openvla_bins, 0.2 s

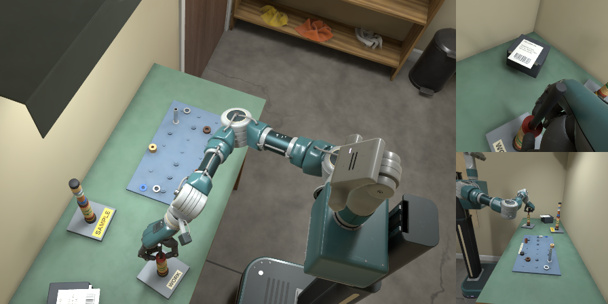R -189 300 1179, 5 79 62, -99 11 -6, 14, tips 17 25 106, 18 66 108, 6 44 66, -10 42 58, -21 41 53. Camera 1332, 10 -52 -85

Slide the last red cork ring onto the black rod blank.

127 129 130 128 128 128 30 128 128 128 128 128 128 128 128 128 128 128 128 128 128 128
